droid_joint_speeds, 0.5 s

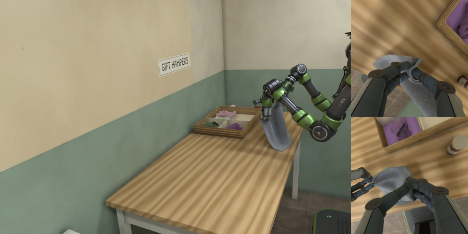R joints 0 6 140 43 -104 125, 488 -142 1009, 39 6 -92, -24 -96 -16, 0, tips 0 -8 144, 12 6 147, -12 9 146. L joints -19 18 113 28 -92 149, 542 -4 947, 7 -8 -99, 47 -87 11, 1, tips 0 11 145, 12 -6 146, -12 -7 147. Torso joints 568. Base. Camera 237 1667 1500, 46 -84 -29, -88 -46 -8

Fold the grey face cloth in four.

[-0.14, 0.21, -0.14, -0.15, 0.02, -0.01, 1.00, 0.000, 0.000, 0.000, 0.000, 0.000, 0.000, 0.000, 0.000, 0.000, 0.18, 0.03, 0.20, -0.06, 0.01, 0.26, 1.00, 0.000, 0.000, 0.000, 0.000, 0.000, 0.000, 0.000, 0.000, 0.000, 0.000, 0.000, 0.000, 0.000]
